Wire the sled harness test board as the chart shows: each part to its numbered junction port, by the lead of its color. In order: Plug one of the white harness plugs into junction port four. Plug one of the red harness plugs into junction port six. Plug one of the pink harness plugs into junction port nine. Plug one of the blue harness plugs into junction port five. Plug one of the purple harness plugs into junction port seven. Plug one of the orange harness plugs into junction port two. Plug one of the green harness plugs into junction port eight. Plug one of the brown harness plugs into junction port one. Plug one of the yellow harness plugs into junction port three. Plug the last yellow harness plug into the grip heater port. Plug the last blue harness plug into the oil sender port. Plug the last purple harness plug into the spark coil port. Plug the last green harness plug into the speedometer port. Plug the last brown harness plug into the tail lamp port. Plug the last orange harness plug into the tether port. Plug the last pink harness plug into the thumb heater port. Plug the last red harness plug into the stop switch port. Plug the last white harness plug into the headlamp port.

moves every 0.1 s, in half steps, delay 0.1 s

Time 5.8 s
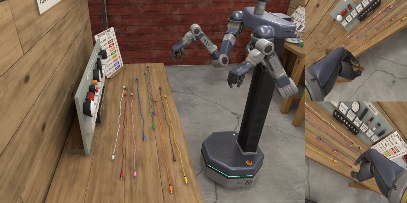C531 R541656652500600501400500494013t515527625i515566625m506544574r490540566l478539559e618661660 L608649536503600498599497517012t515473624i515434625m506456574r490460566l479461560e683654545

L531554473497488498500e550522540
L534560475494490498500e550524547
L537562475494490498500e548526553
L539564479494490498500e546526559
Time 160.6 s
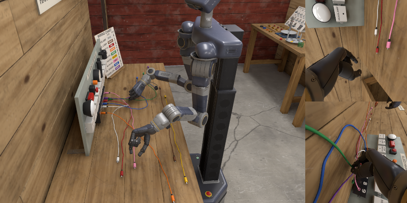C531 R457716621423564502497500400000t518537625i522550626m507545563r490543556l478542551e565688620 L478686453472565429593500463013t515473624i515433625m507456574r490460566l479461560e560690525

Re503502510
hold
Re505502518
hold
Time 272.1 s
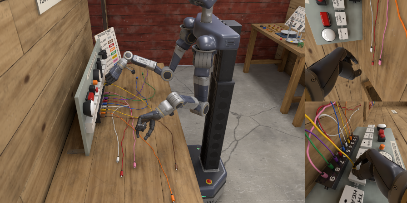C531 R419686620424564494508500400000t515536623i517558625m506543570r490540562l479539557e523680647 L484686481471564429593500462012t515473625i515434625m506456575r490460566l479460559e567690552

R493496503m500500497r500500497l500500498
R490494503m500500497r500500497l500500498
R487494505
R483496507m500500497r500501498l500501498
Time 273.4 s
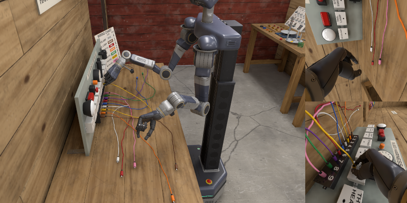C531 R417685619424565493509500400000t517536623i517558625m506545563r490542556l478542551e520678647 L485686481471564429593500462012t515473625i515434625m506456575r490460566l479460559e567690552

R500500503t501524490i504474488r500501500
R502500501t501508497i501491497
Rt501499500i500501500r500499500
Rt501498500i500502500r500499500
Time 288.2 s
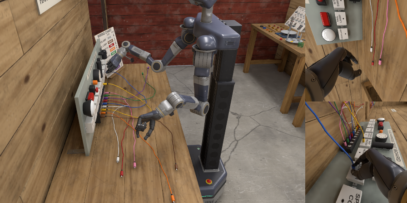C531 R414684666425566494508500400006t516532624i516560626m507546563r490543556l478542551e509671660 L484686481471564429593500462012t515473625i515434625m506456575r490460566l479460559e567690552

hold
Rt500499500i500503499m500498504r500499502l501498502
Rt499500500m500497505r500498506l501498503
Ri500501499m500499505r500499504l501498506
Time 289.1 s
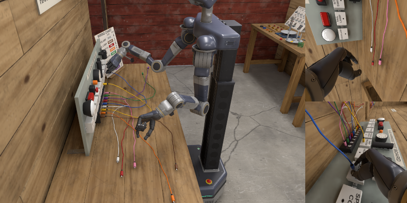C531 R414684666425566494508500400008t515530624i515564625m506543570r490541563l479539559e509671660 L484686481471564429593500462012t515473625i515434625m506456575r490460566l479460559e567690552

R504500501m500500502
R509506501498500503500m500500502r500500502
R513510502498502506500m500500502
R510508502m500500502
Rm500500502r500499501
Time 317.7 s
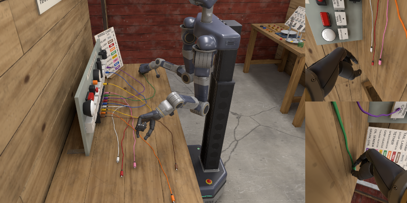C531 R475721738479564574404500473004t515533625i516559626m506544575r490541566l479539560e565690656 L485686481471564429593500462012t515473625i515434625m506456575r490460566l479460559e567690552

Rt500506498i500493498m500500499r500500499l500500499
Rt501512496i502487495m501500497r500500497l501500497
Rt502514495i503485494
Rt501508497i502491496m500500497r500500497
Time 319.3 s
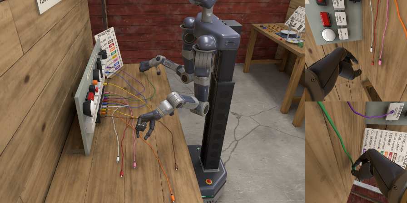C531 R476710738475564573406501467003t515533624i516558626m507545564r490541558l479541552e562690656 L484686481471564429593500462012t515473625i515434625m506456575r490460566l479460559e567690552

R503402500500480500500r500501499
R501406491500478500500t501510497i501491497m500500499r500501499l500500499e423496505
R497416476500478500500t501511496i502489496e432494506
R489434453498478499500t501513496i502487495r500501499e463494503
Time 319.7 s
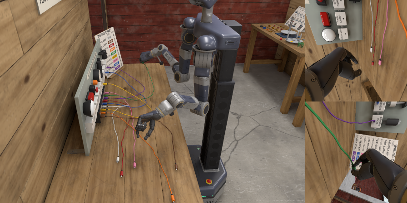C531 R475690735463564568412501452003t515534624i516558626m507545564r490543557l478541552e548689657 L484686481471564429593500462012t515473625i515434625m506456575r490460566l479460559e567690552

R484454430498478499500t501514496i502486495m500500499e501498498
R479468412500478500500t501516495i502485494e525502493
R476476405500478500500t501511497i502490497r500500499
R475478404499478502500t501509497i502491497
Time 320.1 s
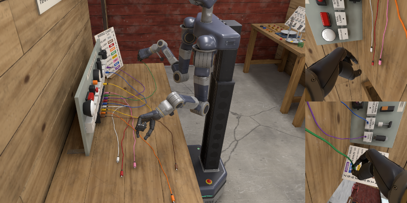C531 R470682717453564561421501438002t515534624i516557625m507545563r490543556l478541551e552689656 L485686481471564429593500462012t515473625i515434625m506456575r490460566l479460559e567690552

R475478404499478502500t501506498i501494498
R475478404500478500500
R475478404500478500500t501507498m500500501r500500501
R476478402499476502500
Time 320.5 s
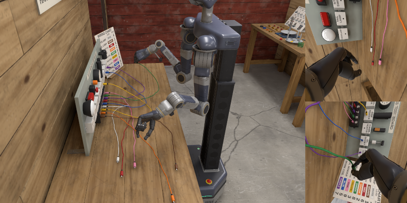C531 R463677695444564552433501426003t515533624i516558625m507545563r490543556l478541551e556690656 L484686481471564429593500462012t515473625i515434625m506456575r490460566l479460559e567690552

R476478402497476500500
R475478404498478499500
R475482404500478500500
R475488404500478500500
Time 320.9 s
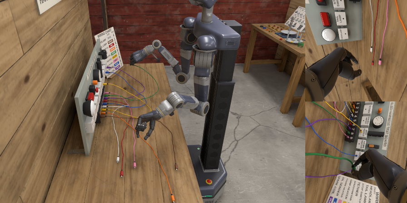C531 R457673673435564541447501416003t515533624i516558625m507545564r490543557l478541551e553689655 L484686481471564429593500462012t515473625i515434625m506456575r490460566l479460559e567690552

R475494404500478500500
R476498402499478502500
R474500401499478502500
R474500401500478500500t501508498i501492498
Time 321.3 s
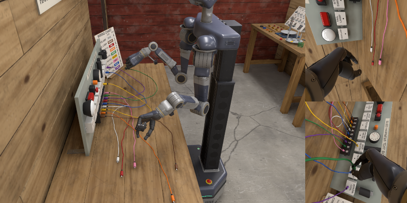C531 R450673651429564530461501408003t515533624i516558625m507545564r490543557l478541551e549689654 L485686481471564429593500462012t515473625i515434625m506456575r490460566l479460559e567690552

R476502402500476500500
R475502404499476502500
R473502403497478500500e471490472
R473502403498478499500
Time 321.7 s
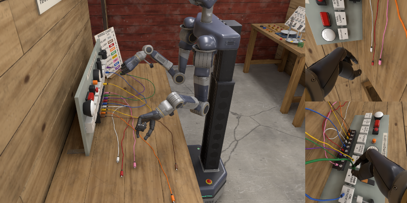C531 R444673628425564518478501403003t515533624i516558626m507545564r490543557l478541551e543687649 L484686481471564429593500462012t515473625i515434626m506456575r490460566l479460559e567690552

R475502404500478500500t501510497i502491496m500500499r500500499
R474502408499478502500t501511497i502489496
R472504412499478502500t501513496i502488495
R463508427499478502500t502515495i502487495
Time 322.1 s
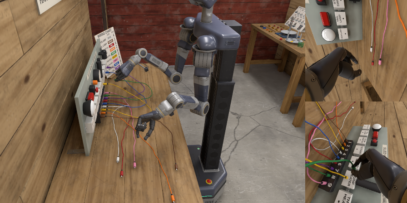C531 R437674607424564505494501400003t515534624i516557625m507545563r490543556l478541551e535684643 L484686481471564429593500462012t515473625i515434625m506456575r490460566l479460559e567690552

R455512446499480502500t501516494i502485494
R454514465499484502500t502516495
R461512480500490500500
R475508490498494499500
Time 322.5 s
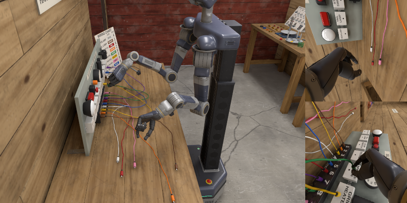C531 R427678597424564496506501400002t515534624i516557625m507545563r490543556l478541551e526679640 L484686481471564429593500462012t515473625i515434625m506456575r490460566l479460559e567690552

R490504498t501513496i502488496
R497500500499500502500t501508498i501493498l500501500
Rt501507498i501494498
Rl501500500
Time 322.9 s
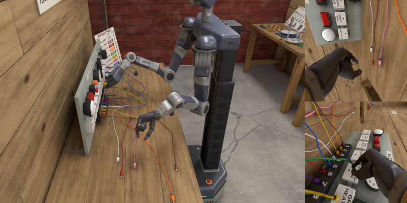C531 R425678596423564495507500400003t515534624i516558625m507545563r490543556l478542551e525679640 L485686481471564429593500462012t515473625i515434625m506456575r490460566l479460559e567690552

Rm500500501
Rr500500501l501499501
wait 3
R500498503
hold
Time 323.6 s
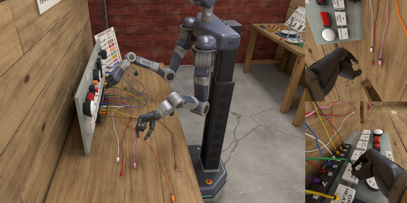C531 R425678596423564495507500400003t515534624i516558625m507545564r490543557l479541552e525679640 L485686481471564429593500462012t515473625i515434625m506456575r490460566l479460559e567690552

R502498504
hold
hold
hold
hold
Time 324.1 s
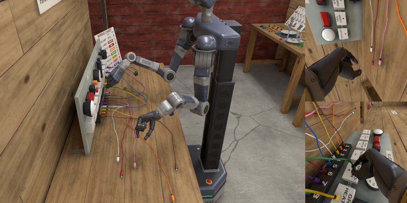C531 R425678596423564495507500400003t515534624i516558625m507545564r490543557l479541552e525679640 L484686481471564429593500462012t515473625i515434625m506456575r490460566l479460559e567690552

hold
hold
R497510500500502497500
R493522500500502493500
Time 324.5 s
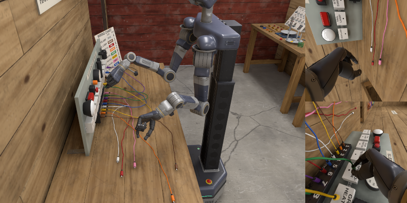C531 R425678596424564495507500400003t515534624i516558625m507545564r490543557l479541552e525679640 L484686481471564429593500462012t515473625i515434625m506456575r490460566l479460559e567690552

R493526500501504491500
R493522500500504493500
R493514500
R492506501e494496491
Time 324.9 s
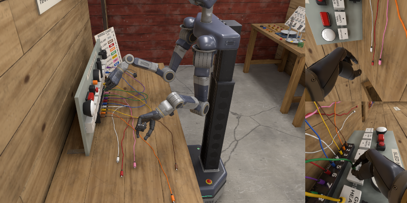C531 R423684596427569497504500400003t515534624i516558625m507545564r490543557l479541552e524678639 L484686481471564429593500462012t515473625i515434625m506456575r490460566l479460559e567690552

R494500501
R497498500
R498500503
R496500502
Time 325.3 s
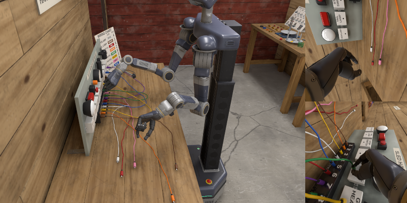C531 R422685596427569497504500400003t515534624i516558625m507545564r490543557l479541552e523677638 L485686481471564429593500462012t515473625i515434625m506456575r490460566l479460559e567690552

R496498502
R493496503
R492496504t500508498i501492498
R490496503t500509497i502491497r500500499
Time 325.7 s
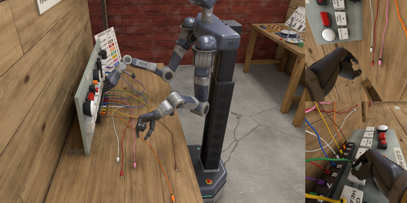C531 R421685596427569497505500400003t516534624i516558625m507545564r490543557l479541552e522676638 L485686481471564429593500462012t515473625i515434625m506456575r490460566l479460559e567690552

R490496503t500511496i502489496m500500499l500501499
R492498504t500513496i502487496
Rt499514495i501486495
Rt499516495i502485495
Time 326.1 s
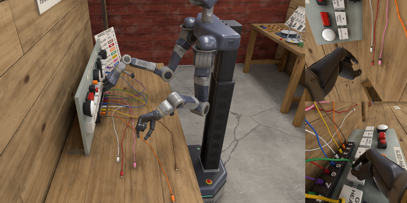C531 R420684596428569497505500400002t517534624i517557625m507545563r490543556l478542551e521676638 L485686481471564429593500462012t515473625i515434625m506456575r490460566l479460559e567690552

Ri502485494
hold
hold
R498498503
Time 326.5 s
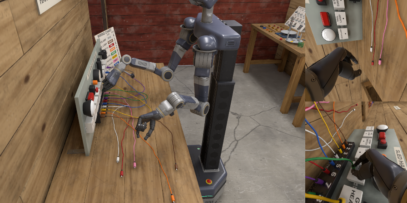C531 R420684596428569497505500400002t516534624i516557625m507545563r490543556l478542551e521676638 L485686481471564429593500462012t515473625i515434625m506456575r490460566l479460559e567690552

R500498503t500512496i502488496
R502500501t500504499i501496499
Rt500499500i500501500
Rt500498500i500502500
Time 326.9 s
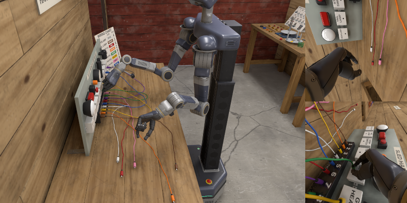C531 R420685595427569497504500400003t516534624i516558626m507545563r490543556l478542551e522676638 L484686481471564429593500462012t515473625i515434625m506456575r490460566l479460559e567690552

Rt500497500i499503500
hold
hold
Ri500502500m500500503r500499504l500500502
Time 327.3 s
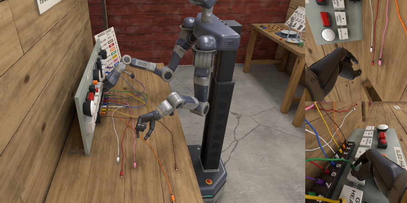C531 R420685596427569497504500400007t516531624i515561626m507545563r490543556l478542551e522676638 L484686481471564429593500462012t515473625i515434625m506456575r490460566l479460559e567690552

Rt499500500i500502500m500499506l501498505
Rm500499504l500498503
Rm499499506r500497504l501498505
Rm499501504r500498504l500500503
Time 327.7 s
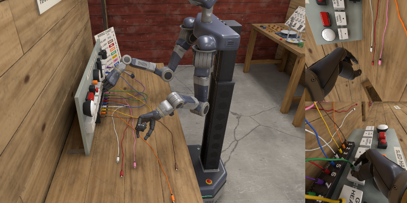C531 R420684595427569497504500400008t515531624i515563626m507544568r490542560l478540555e522676638 L485686481471564429593500462012t515473625i515434625m506456575r490460566l479460559e567690552

hold
Rm500500502r500500502l500500502
R508504506500496507500m500500502r500500502
R511510508499494512500t500503500i500495500m500499503r500501502l501499502
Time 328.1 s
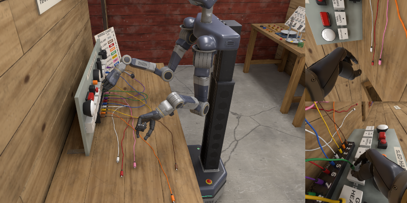C531 R420685595427568497505500400008t515531624i516563626m506544572r490540564l478540558e523677638 L484686481471564429593500462012t515473625i515434625m506456575r490460566l479460559e567690552

R510508507499496509500t500504500i501494500
Ri501494500
Rt500504500i500498499
Rt500506498i501491497
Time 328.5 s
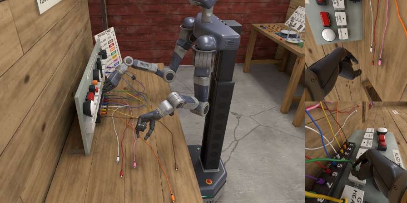C531 R421686596424564494507500400004t515533624i516560626m506544574r490540566l479539560e525679640 L485686481471564429593500462012t515473625i515434625m506456575r490460566l479460559e567690552

Rt502519493i504479491m500500497r500500497l500500498
Rt503530486i506468484l500500497
Rt504532484i505466481m500500497
Rm500500497r500500497l501500497
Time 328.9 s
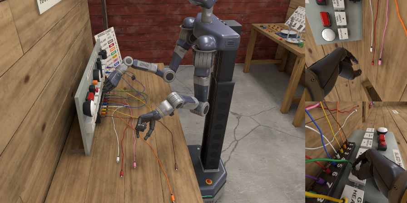C531 R421686596424564494507500400000t514536623i519557625m506544572r490540564l479539558e525679640 L484686481471564429593500462012t515473625i515434625m506456575r490460566l479460559e567690552

R500496500t507531485i505467482m500500497
R497494500m500500497r500500497l501501498
R493492503m500500497r500500497l500500498
R488492506
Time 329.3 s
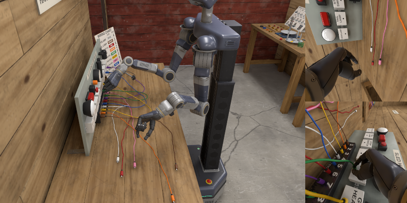C531 R421686596424565494508500400000t515535624i516557625m506544568r491540561l480540555e524678640 L485686481471564429593500462012t515473625i515434625m506456575r490460566l479460559e567690552

R485492507i506468482m500500497r499500497l500500498
R481494509
R478494511m500500497r499501498l500501498
R475492512
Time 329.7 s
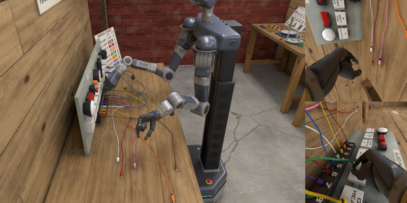C531 R420686596424565494509500400000t517535624i517557625m506544565r490540558l479540553e523677639 L485686481471564429593500462012t515473625i515434625m506456575r490460566l479460559e567690552

R475492512
Rt503531485i506467482m500501498r500502499l500501499
hold
R481496513
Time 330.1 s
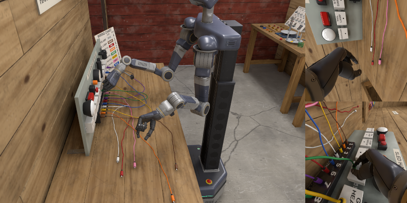C531 R419685596425565493509500400000t517535623i517557625m506545563r490542556l478541551e522677639 L485686481471564429593500462012t515473625i515434625m506456575r490460566l479460559e567690552

hold
hold
R491496506
R500498503t501524490i504474488
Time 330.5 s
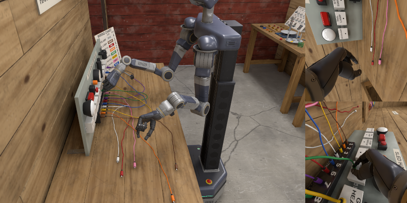C531 R419685596424565494509500400001t517535623i516557625m506545562r490542556l478541551e522677639 L485686481471564429593500462012t515473625i515434625m506456575r490460566l479460559e567690552

R500498503t500509497i501491497
Rt501500500i500501500
Rt501498500i500502500
Rt501497500i500503500
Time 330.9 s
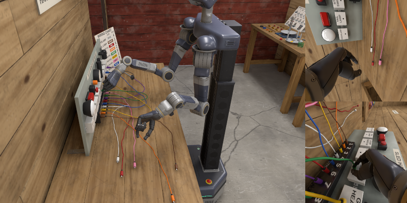C531 R419685596424564494508500400004t517534624i516560626m506545562r490542556l478541551e523677639 L484686481471564429593500462012t515473625i515434625m506456575r490460566l479460559e567690552

Rt500496500i499503500
Rt499496500i499504499m500499505r500500503l500500503
Rt498498500m500499504r500499504l500499503
R506496502i499502500m500499508r500498507l501498506
